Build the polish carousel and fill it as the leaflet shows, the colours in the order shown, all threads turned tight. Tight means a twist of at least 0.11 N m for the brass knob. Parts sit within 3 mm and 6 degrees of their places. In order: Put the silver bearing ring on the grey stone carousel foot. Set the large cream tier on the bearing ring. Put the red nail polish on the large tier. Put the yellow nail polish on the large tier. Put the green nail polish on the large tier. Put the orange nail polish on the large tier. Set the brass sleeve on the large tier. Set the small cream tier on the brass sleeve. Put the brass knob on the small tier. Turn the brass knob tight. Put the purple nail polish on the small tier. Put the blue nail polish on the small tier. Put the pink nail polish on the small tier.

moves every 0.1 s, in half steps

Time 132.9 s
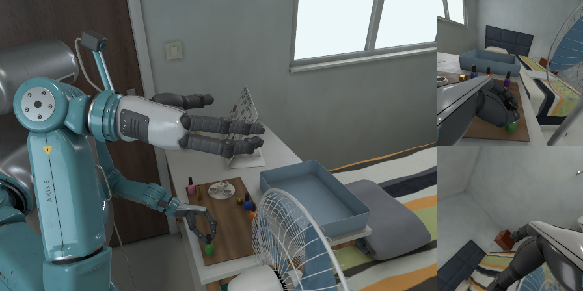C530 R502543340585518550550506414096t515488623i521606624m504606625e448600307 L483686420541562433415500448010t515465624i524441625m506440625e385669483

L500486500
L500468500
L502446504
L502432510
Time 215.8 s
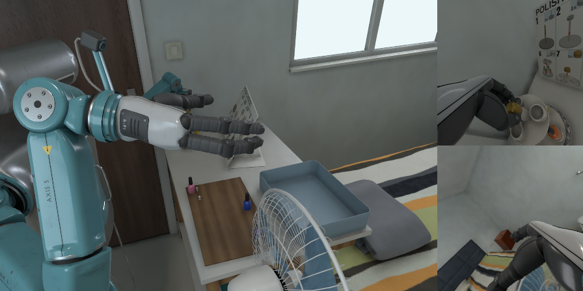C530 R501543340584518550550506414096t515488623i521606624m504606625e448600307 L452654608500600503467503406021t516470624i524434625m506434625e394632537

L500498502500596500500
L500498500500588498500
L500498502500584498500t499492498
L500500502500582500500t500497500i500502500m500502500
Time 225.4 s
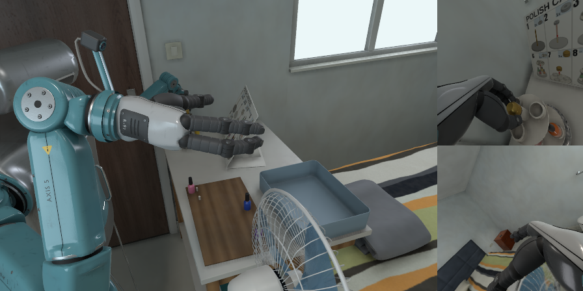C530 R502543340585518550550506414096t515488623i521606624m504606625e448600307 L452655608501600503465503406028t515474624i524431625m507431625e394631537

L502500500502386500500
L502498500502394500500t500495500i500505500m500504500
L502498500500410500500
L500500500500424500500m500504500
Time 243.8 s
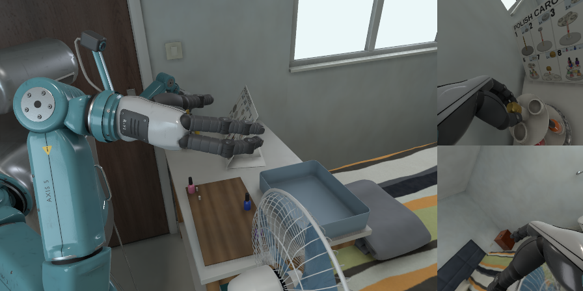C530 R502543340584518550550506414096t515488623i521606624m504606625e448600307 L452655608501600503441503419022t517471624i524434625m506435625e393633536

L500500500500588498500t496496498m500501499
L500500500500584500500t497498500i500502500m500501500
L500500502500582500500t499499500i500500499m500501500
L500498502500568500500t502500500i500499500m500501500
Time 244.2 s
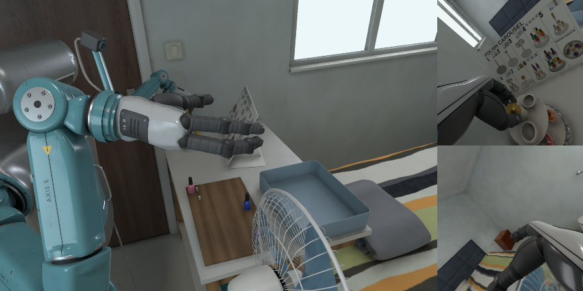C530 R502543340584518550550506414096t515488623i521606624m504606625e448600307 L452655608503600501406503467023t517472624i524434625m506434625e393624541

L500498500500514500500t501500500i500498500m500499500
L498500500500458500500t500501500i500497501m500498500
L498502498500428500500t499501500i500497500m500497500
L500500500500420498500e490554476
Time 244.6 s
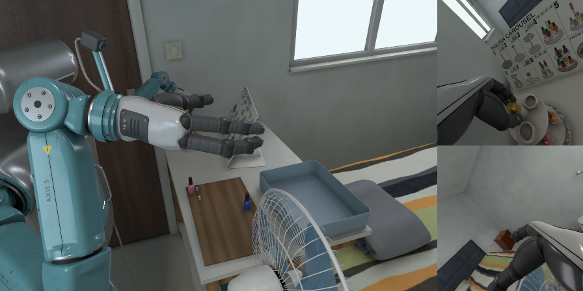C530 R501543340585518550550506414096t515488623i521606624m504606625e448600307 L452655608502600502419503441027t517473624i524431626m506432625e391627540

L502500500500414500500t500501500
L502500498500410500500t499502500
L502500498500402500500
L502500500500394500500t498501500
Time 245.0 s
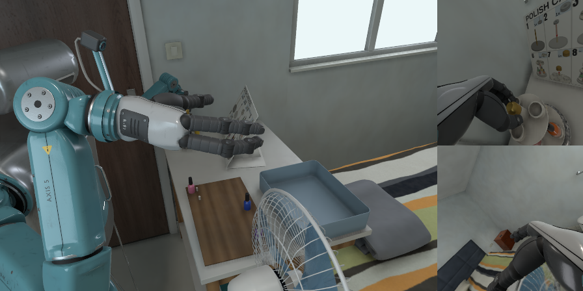C530 R501543340585518550550506414096t515488623i521606624m504606625e448600307 L452655608501600503474503403029t517475624i524430625m506431625e394633536

L504500502500388500500i500501500
L502500500500388500500t499497500i500503500m501503500
L500498500502400502500t500495500i500505500m501505500
L500500500500414502500t500498500i500502500m500502500
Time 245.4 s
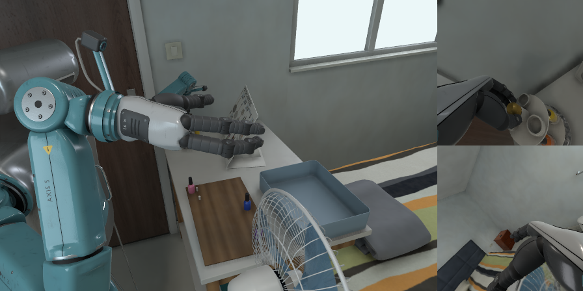C530 R502543340585518550550506414096t515488623i521606624m504606625e448600307 L453655608499600503541503409025t515473624i524433625m507433626e412626535

L500500500500446500500t500496499i500501500m500502499
L502500498500504500500t501494498i499502499m500502498
L500500500500550502500e456552497
L496500500500580500500t500495499i500503499m500504499
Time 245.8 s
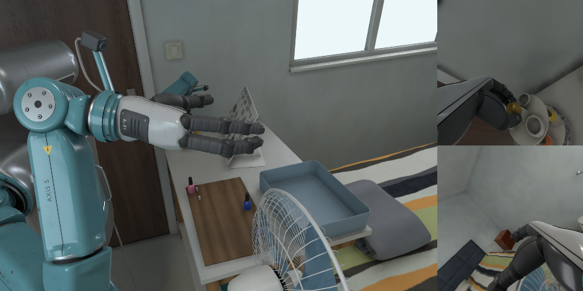C530 R501543340584518550550506414096t515488623i521606624m504606625e448600307 L453655608498600503540503408022t517471624i523434625m507434625e415625534

L498500500500600500500
L498500500500610500500t497495499
L498500500500612500500
L498498500500606498500t497495499
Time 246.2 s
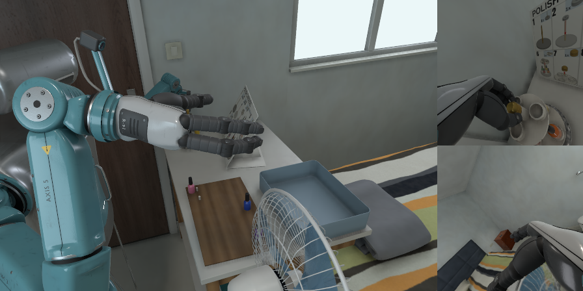C530 R501543340584518551550506414096t515488623i521606624m504606625e448600307 L452655608500600503473503404022t517471624i524434625m506435625e397634535

L500498500500598500500
L500500500500590500500
L500500500500586500500
L500500500498584498500t499497500i500502500m500501500
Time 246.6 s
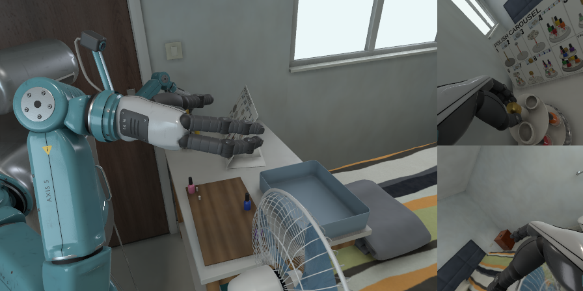C530 R502543340584518550550506414096t515488623i521606624m504606625e448600307 L452655608502600502415503448022t516471624i524434625m506435625e392629539

L502500500498580500500t501500500i500499500m500501500
L502500500500544500500t500501500m500499500
L500500500502484500500t499501500i500498500m500498500
L498500498500438500500t499501500i500498500m500498500
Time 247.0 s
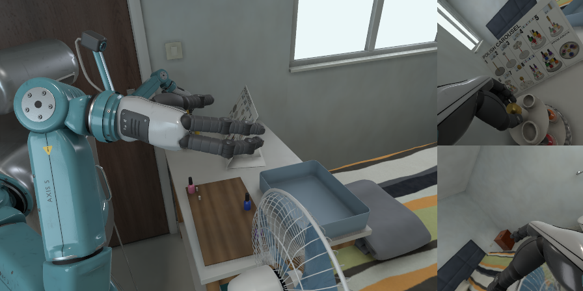C530 R502543339585518550550506414096t515488623i521606624m504606625e448600307 L453655608503600501406503466025t517473625i524433625m506434625e394622541

L498500498500418500500i500499500m500498500
L500500500500412498500t499498500i500502501m500501500e498548474
L502500500502410500500t499494499i499502500m500503499
L502500500502448500500t499492498i499503499m500504499
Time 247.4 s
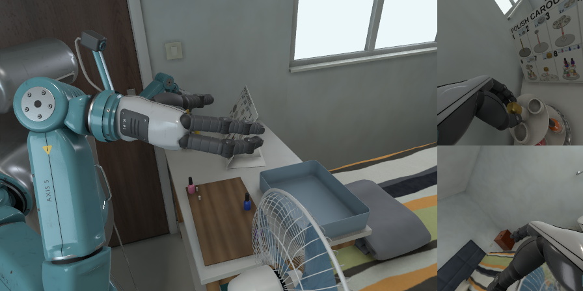C530 R502543339585518550550506414096t515488623i521606624m504606625e448599307 L452655608501600503448503415023t515471625i524433625m506434625e392632537

L502500500500520500500
L500500500498570500500t501493498i500502499m500503499
L500500502500586500500t501494499i500502500
L500500500500586498500t499497500i500501500m500501500
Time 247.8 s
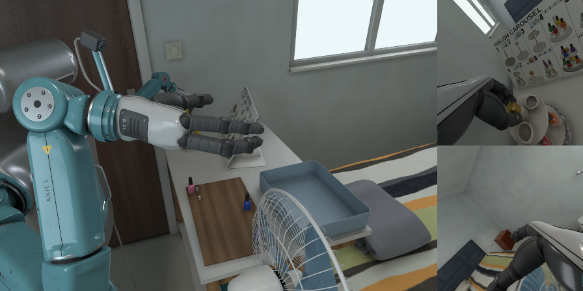C530 R501543340584518550550506414096t515488623i521606624m504606625e448600307 L452655608502600502415503447022t517471624i524434625m506435625e391628539

L502498500500582498500t498500500m500499500
L500498502500562500500t498501500i500499500
L498498502502532500500t498502500i500497500m500498500
Li500498500
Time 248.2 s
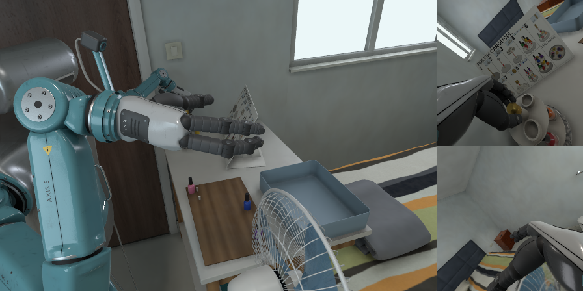C530 R502543340585518550550506414096t515488623i521606624m504606625e448600307 L452655608504600501402504480026t516473625i524432625m506433625e396617543

Li499500500
Li500501500
L500502500500496500500t500501500
L500502500500476500500t500502500i501499500m500499500
L500500500498456500500i500499500
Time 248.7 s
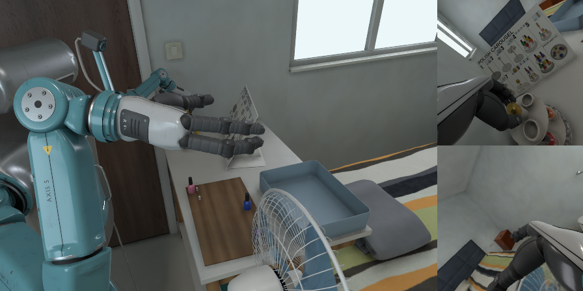C530 R502543340585518550550506414096t515488623i521606624m504606625e448600307 L452655608504600501403504478027t516474625i524432625m506432625e394619542

L500500500500444500500
L500500500500440500500t500496499i500502500m500503500
L500500498500438500500i500504500m500505500
L502498498500440500500t500495500m500505500
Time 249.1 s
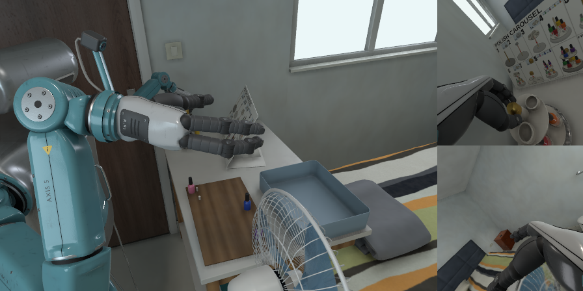C530 R502543340585518550550506414096t515488623i521606624m504606625e448600307 L452655608502600502419503441026t516473624i524433625m506433625e390629539

L502500500500462500500i500499500m500502500
L500500500t501493498i499503499m500504498
L500500500500498500500t503483494i499508498m500508496
Lt503482494i499509498m500509496
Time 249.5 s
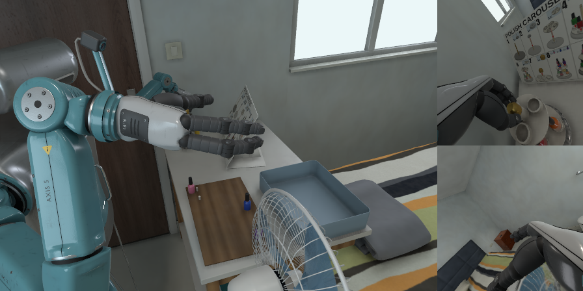C530 R502543340584518550550506414096t515488623i521606624m504606625e448600307 L452655608502600503435503424021t515471624i524435625m506435625e390630538

Lt502484495i499508498
Lt502483495
L500500500500508500500
L500500500500520500500t503483495
L500500500500532500500
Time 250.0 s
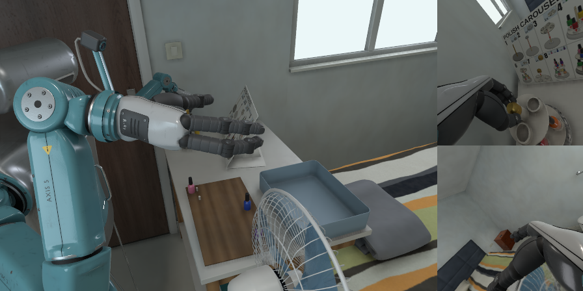C530 R502543340584518550550506414096t515488623i521606624m504606625e448600307 L452655608502600503430503429021t515470624i524435625m507435625e390630538

L500500500500540500500
L500500500500544500500
L500500500500546500500
L502500498500542500500t498482494i499510497m500508497
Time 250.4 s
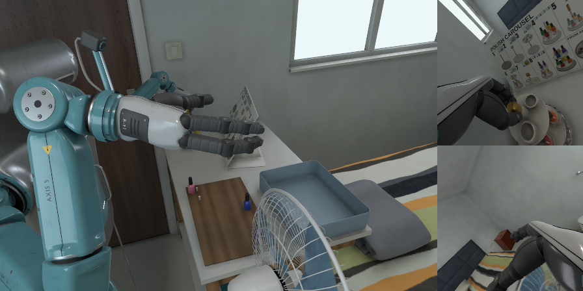C530 R502543340584518550550506414096t515488623i521606624m504606625e448600307 L452655608503600502412503453020t520470624i524434625m506437624e391625541

L502498498500536498500t497479493i499512497m500509497
L500498498500522500500t496477491i498513496
hold
Lm500509496
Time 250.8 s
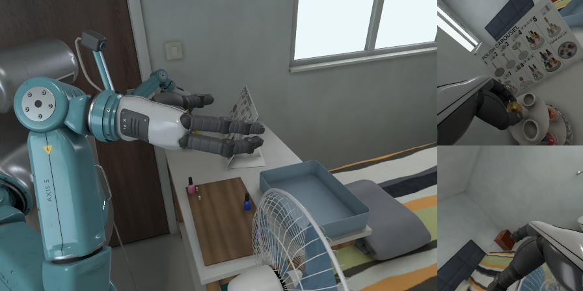C530 R502543340585518550550506414096t515488623i521606624m504606625e448600307 L452655609503600502405504468019t520469624i523434625m506437625e393621542

Lt495478492
hold
Lt497488496i500506498m500505498
Lt501500500i500500501m500500501
Lt500501500i500499500m500499500
Lt500501500i500499500m500498500
Lt499501499i500498499m500498499
Lt499502500i500497500m500498500
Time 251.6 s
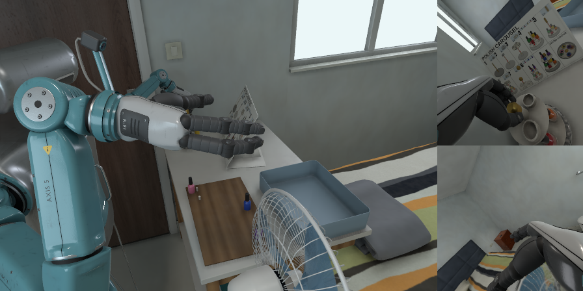C530 R502543340585518550550506414096t515488623i521606624m504606625e448600307 L452655608503600502405504468024t520472624i524432625m506434625e393621542

Lt500503500m500497500
Lt500502500i499500500
Li500501500
Lt498501500
Lt497502501i501500500m501499500
Lt496502501
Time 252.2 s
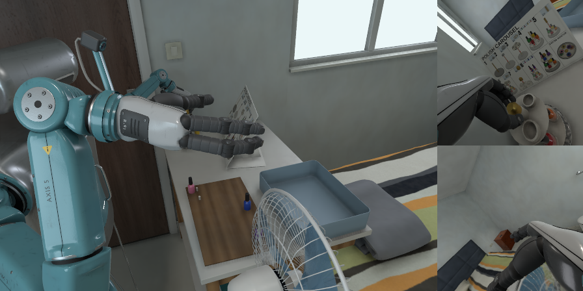C530 R502543340585518550550506414096t515488623i521606624m504606625e448600307 L452655608503600502405504468029t518475624i524431625m506431625e393621542

hold
L500500500500496500500t498499500
L502502500500470500500t499499500
L502502498500444500500t499497500i500503500m500503500
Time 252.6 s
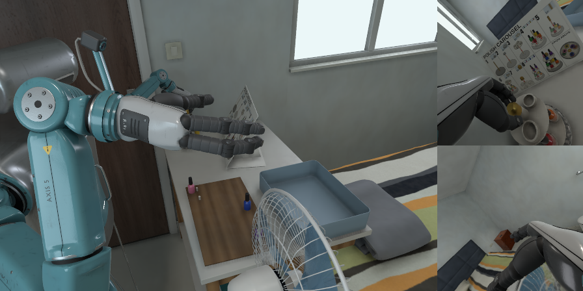C530 R502543340585518550550506414096t515488623i521606624m504606625e448600307 L452655608503600502408503461030t516476625i524431625m507431625e392623541

L500500498500430500500t500495500i500505500m500505500
L500498500500430498500t500494500i500505500m500505500
L502500500500454498500t500495500i499500500m500501500
L500500500t501495499i499503499m500503499
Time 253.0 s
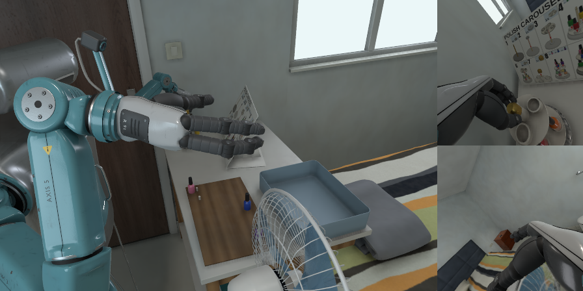C530 R502543339585518550550506414096t515488623i521606624m504606625e448600307 L452655608502600503434504425023t515472625i524434626m507434626e389630538

Lt502485495i499507498m499507497
L500500500500500500500t503476491i499512496m499512495
Lt503475491i498513496m499512495
Lt503475491i498513496m500512495
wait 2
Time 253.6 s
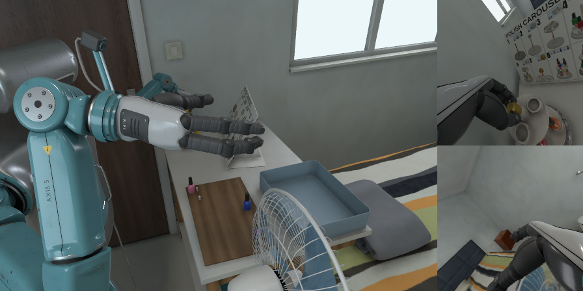C530 R502543340584518550550506414096t515488623i521606624m504606625e448600307 L452655608502600503435504424020t515470624i524436625m506436625e389630538

L500500500500506500500
L500500500500516500500
L500500500500524500500
L502500500500530500500
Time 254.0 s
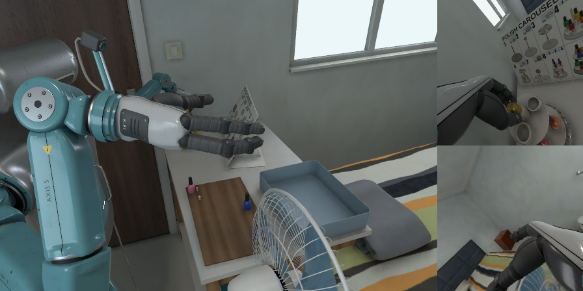C530 R502543340584518550550506414096t515488623i521606624m504606625e448600307 L452655608503600503428504431020t517470624i524435625m507436625e389629539

L502500498500536500500
L500500498500538500500
L502500498500534500500t498475491i498514496m499509497
L502500498500528500500
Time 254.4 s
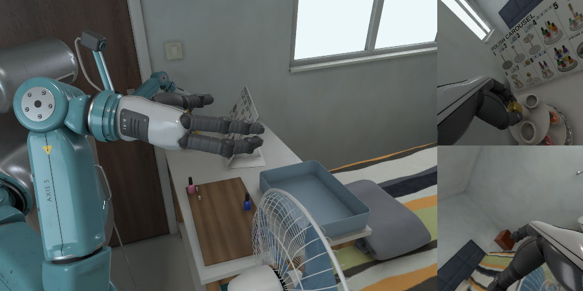C530 R502543340584518550550506414096t515488623i521606624m504606625e448600307 L452655608503600502413504450019t519470624i524435625m506438624e390625540

L502500498500518500500
Lt496475490
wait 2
L500500500500500500500
Lt495476491m501509496
hold
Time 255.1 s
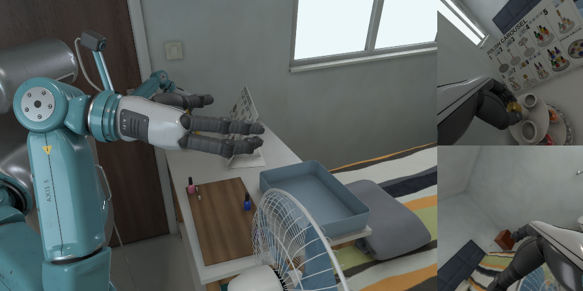C530 R502543340585518550550506414096t515488623i521606624m504606625e448600307 L452655609503600502410504457019t519470624i524435626m506437625e390624541

hold
L500500500500500500500t493476490
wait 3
Lt496483494i498510497m500506497
Lt499495499i499503499m500502499
Lt500501500i500499500m500499500
Lt500501500i500499500m500499500
Lt500501500i500498500m500498500
Lt500502500i500498500m500498500
Lt499504500i500496500m500495500
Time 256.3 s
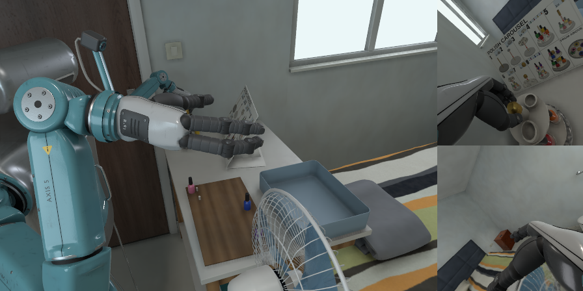C530 R502543340585518550550506414096t515488623i521606624m504606625e448600307 L452655609503600502410504456024t517472624i524432626m506435625e390624541

Lt498504500i500498500
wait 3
Lm501500500
hold
hold
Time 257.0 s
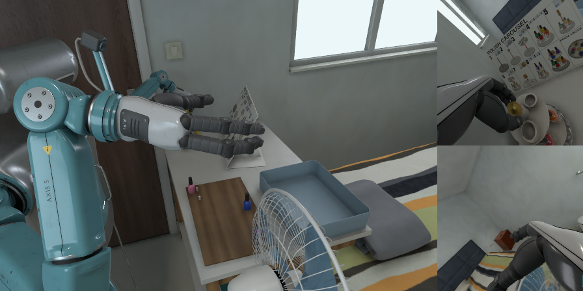C530 R502543340585518550550506414096t515488623i521606624m504606625e448600307 L452655609503600502410504457032t516476624i524430626m507430625e390624541

L500486498
L502470494498502500500t499498500i499502499m500501500
L508454480496502500500t500496499i499504499
L519450462494502498500t500499500i500502500
